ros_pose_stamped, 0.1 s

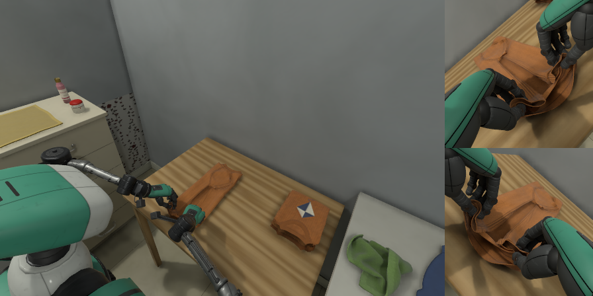R 468 -54 34, 6 18 -98, 93 34 12, 0, tips 16 48 120, 18 61 126, 3 58 125, -13 54 122, -28 56 109. L 467 60 36, 6 -18 -98, -93 34 -12, 0, tips 16 -48 121, 25 -58 125, 3 -58 124, -13 -54 122, -27 -55 110. Base. Camera 154 -438 812, 63 46 -63, 61 -79 3
right_pose: {position: {x: 0.4678, y: -0.0540, z: 0.0342}, orientation: {x: -0.569, y: -0.817, z: -0.090, w: 0.028}}
right_gripper: {position: 0.0000}
right_thumb: {thumb_x: 0.0157, thumb_y: 0.0479, thumb_z: 0.1204}
right_index: {index_x: 0.0182, index_y: 0.0607, index_z: 0.1256}
right_middle: {middle_x: 0.0033, middle_y: 0.0583, middle_z: 0.1245}
right_ring: {ring_x: -0.0129, ring_y: 0.0542, ring_z: 0.1220}
right_little: {little_x: -0.0276, little_y: 0.0560, little_z: 0.1093}
left_pose: {position: {x: 0.4674, y: 0.0602, z: 0.0359}, orientation: {x: 0.566, y: -0.819, z: 0.093, w: 0.025}}
left_gripper: {position: 0.0000}
left_thumb: {thumb_x: 0.0164, thumb_y: -0.0483, thumb_z: 0.1206}
left_index: {index_x: 0.0247, index_y: -0.0583, index_z: 0.1253}
left_middle: {middle_x: 0.0033, middle_y: -0.0575, middle_z: 0.1242}
left_ring: {ring_x: -0.0128, ring_y: -0.0535, ring_z: 0.1220}
left_little: {little_x: -0.0273, little_y: -0.0551, little_z: 0.1096}
base: {forward: 0.0000, left: 0.0000, turn_left: 0.000}

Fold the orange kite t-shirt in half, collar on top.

right_pose: {position: {x: 0.4756, y: -0.0538, z: 0.0458}, orientation: {x: -0.569, y: -0.817, z: -0.090, w: 0.027}}
right_thumb: {thumb_x: 0.0194, thumb_y: 0.0700, thumb_z: 0.1080}
right_index: {index_x: 0.0195, index_y: 0.0397, index_z: 0.1173}
right_middle: {middle_x: 0.0042, middle_y: 0.0499, middle_z: 0.1206}
right_ring: {ring_x: -0.0129, ring_y: 0.0540, ring_z: 0.1219}
right_little: {little_x: -0.0277, little_y: 0.0558, little_z: 0.1093}
left_pose: {position: {x: 0.4739, y: 0.0598, z: 0.0475}, orientation: {x: 0.566, y: -0.819, z: 0.094, w: 0.026}}
left_thumb: {thumb_x: 0.0194, thumb_y: -0.0718, thumb_z: 0.1069}
left_index: {index_x: 0.0197, index_y: -0.0399, index_z: 0.1174}
left_middle: {middle_x: 0.0044, middle_y: -0.0486, middle_z: 0.1203}
left_ring: {ring_x: -0.0128, ring_y: -0.0529, ring_z: 0.1220}
left_little: {little_x: -0.0272, little_y: -0.0550, little_z: 0.1096}
